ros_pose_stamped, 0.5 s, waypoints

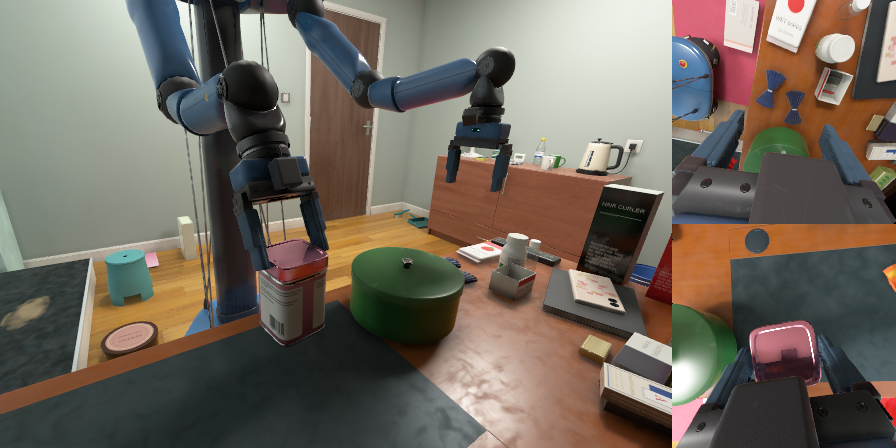R 723 -151 172, 45 6 -89, 13 -99 0, 81. L 676 311 222, 1 0 -100, 100 8 1, 94. Camera 1062 -316 342, -78 54 -33, 56 83 4
right_pose: {position: {x: 0.7234, y: -0.1506, z: 0.1715}, orientation: {x: -0.970, y: -0.061, z: -0.235, w: 0.017}}
right_gripper: {position: 0.0810}
left_pose: {position: {x: 0.6755, y: 0.3108, z: 0.2221}, orientation: {x: 0.678, y: 0.735, z: 0.002, w: 0.004}}
left_gripper: {position: 0.0940}

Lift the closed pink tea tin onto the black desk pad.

right_pose: {position: {x: 0.7228, y: -0.1497, z: 0.1197}, orientation: {x: -0.970, y: -0.061, z: -0.235, w: 0.016}}
right_gripper: {position: 0.0711}
left_pose: {position: {x: 0.6753, y: 0.3112, z: 0.2220}, orientation: {x: 0.678, y: 0.735, z: 0.001, w: 0.004}}
